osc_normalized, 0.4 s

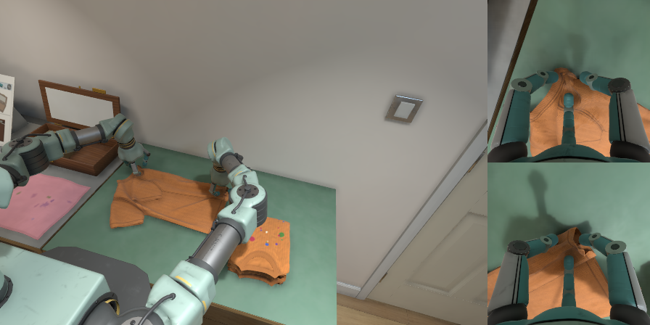R 696 -159 29, 25 0 -97, -84 -50 -22, 39, tips 0 -28 147, 24 13 147, -23 14 147. L 695 209 26, 24 0 -97, 84 -50 21, 39, tips 0 28 147, 24 -14 147, -23 -14 146. Base. Camera -70 -363 819, 76 13 -63, 25 -96 10

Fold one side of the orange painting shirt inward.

[-0.007, 0.001, 0.034, 0.000, 0.000, 0.000, 0.38, 0.000, -0.011, 0.000, 0.009, 0.005, 0.000, -0.010, 0.004, 0.000, -0.002, -0.004, 0.033, 0.000, 0.000, 0.000, 0.38, 0.000, 0.000, 0.000, 0.010, -0.004, 0.000, -0.010, -0.004, 0.000, 0.000, 0.000, 0.000]
